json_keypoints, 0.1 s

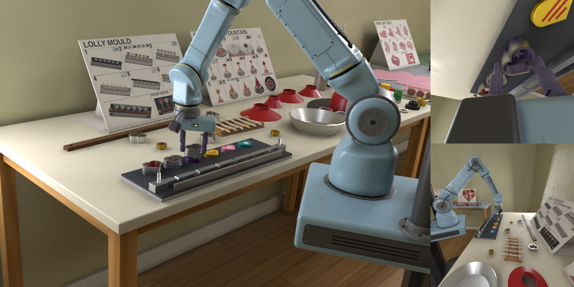R 513 -49 834, 1 0 -100, -98 -21 0, 46. Base. Camera 145 1149 1303, 22 -91 -34, -96 -26 7
{"arm": {"points": [512.8, -48.7, 953.9, 545.5, -42.1, 834.0, 481.3, -55.9, 833.7]}, "base": [0.0, 0.0, 0.000]}

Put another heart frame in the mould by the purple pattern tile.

{"arm": {"points": [514.8, -47.9, 949.0, 542.9, -42.8, 828.9, 486.0, -54.4, 829.1]}, "base": [-0.1, -0.2, 0.000]}
